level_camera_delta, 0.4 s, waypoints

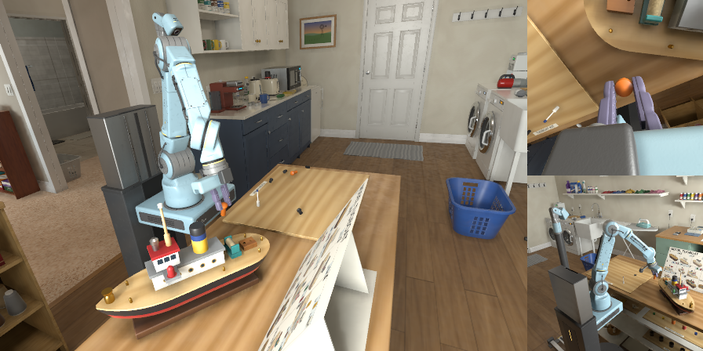R -129 377 725, 20 96 -18, -66 0 -75, 21. Base. Camera 1390, -2 39 92, 100 6 0

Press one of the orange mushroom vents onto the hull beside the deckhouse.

R467513435484497482479 B500500500
